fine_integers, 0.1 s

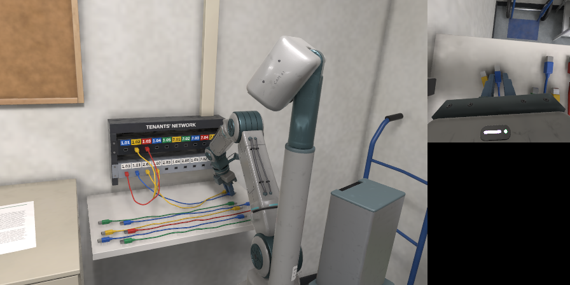R 574 -294 17, -3 -42 -91, -100 9 -1, 18. Base. Camera -416 627 660, 74 -61 -30, -62 -78 5
57359,-29435,1722,18895,-20648,4180,1775,0,0,0

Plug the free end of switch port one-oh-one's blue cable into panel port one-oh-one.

57373,-29436,1361,18847,-20682,4168,1775,22,0,-5
